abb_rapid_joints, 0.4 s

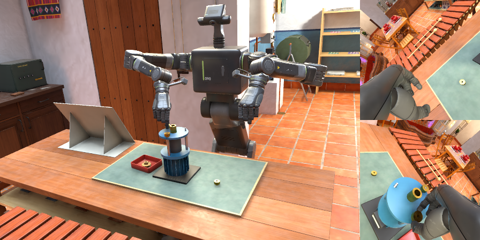R joints 103 29 -105 95 73 -53 48, 537 -42 1072, 0 -1 -100, 89 46 0, 10, tips 15 29 125, 15 64 126, 7 43 74, -10 40 66, -21 39 60. L joints 81 61 -68 99 70 -71 29, 533 311 1114, 0 0 -100, -99 15 0, 21, tips 15 -22 124, 15 -72 125, 7 -43 74, -10 -40 66, -21 -39 59. Torso joints 375. Base. Camera 1573 611 1519, -82 -47 -33, -47 88 -7
T_ROB_R: MoveAbsJ [102.8,28.6,-105.2,95.2,73.0,-52.7,48.2], vmax, fine, tool0;
T_ROB_R: g_MoveTo 10.2;
T_ROB_R: Set_thumb [15.1,28.6,124.6];
T_ROB_R: Set_index [15.0,64.3,125.8];
T_ROB_R: Set_middle [6.7,43.4,73.8];
T_ROB_R: Set_ring [-9.5,39.8,66.4];
T_ROB_R: Set_little [-21.2,38.8,59.7];
T_ROB_L: MoveAbsJ [81.2,61.3,-68.4,99.4,70.2,-71.3,28.8], vmax, fine, tool0;
T_ROB_L: g_MoveTo 21.1;
T_ROB_L: Set_thumb [14.6,-21.6,124.5];
T_ROB_L: Set_index [15.0,-71.9,125.4];
T_ROB_L: Set_middle [6.6,-43.5,73.6];
T_ROB_L: Set_ring [-9.8,-40.0,66.0];
T_ROB_L: Set_little [-21.4,-39.4,59.4];
Set_torso [374.8];
Set_base [0.0,0.0,0.0];

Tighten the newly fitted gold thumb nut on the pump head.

T_ROB_R: MoveAbsJ [101.4,26.6,-102.9,96.3,65.8,-61.7,64.6], vmax, fine, tool0;
T_ROB_R: g_MoveTo 0.0;
T_ROB_R: Set_thumb [16.3,40.7,121.6];
T_ROB_R: Set_index [17.1,53.3,122.6];
T_ROB_R: Set_middle [6.7,43.4,71.3];
T_ROB_R: Set_ring [-9.5,39.9,62.9];
T_ROB_R: Set_little [-20.7,39.3,57.2];
T_ROB_L: MoveAbsJ [81.2,61.3,-68.4,99.3,70.2,-71.3,28.8], vmax, fine, tool0;
T_ROB_L: g_MoveTo 21.0;
T_ROB_L: Set_thumb [14.1,-21.3,124.8];
T_ROB_L: Set_index [15.0,-71.8,125.5];
T_ROB_L: Set_middle [6.6,-43.4,73.6];
T_ROB_L: Set_ring [-9.8,-39.9,65.9];
T_ROB_L: Set_little [-20.9,-39.5,59.3];
